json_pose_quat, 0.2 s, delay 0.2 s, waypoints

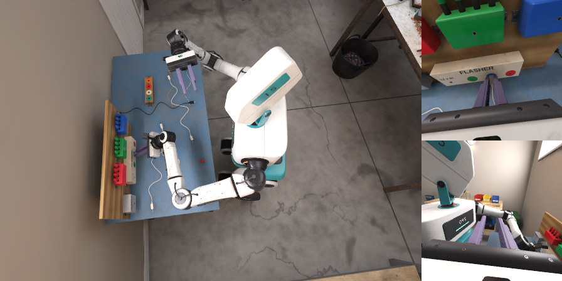R 344 -93 1172, -35 92 -15, 93 34 -10, 34. L 643 104 826, 74 16 -65, 21 -98 -1, 12. Base. Camera 199 414 1949, 4 -35 -94, -100 -9 -2
{"right": {"position": [0.344, -0.093, 1.172], "rotation": [0.555, -0.459, -0.603, -0.343], "gripper": 0.034}, "left": {"position": [0.643, 0.104, 0.826], "rotation": [0.047, -0.903, -0.093, -0.416], "gripper": 0.012}, "base": [0.000, 0.000, 0.000]}

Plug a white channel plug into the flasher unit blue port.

{"right": {"position": [0.346, -0.093, 1.171], "rotation": [0.556, -0.459, -0.603, -0.342]}, "left": {"position": [0.640, 0.104, 0.826], "rotation": [0.047, -0.897, -0.094, -0.429], "gripper": 0.000}, "base": [0.000, 0.000, -0.001]}
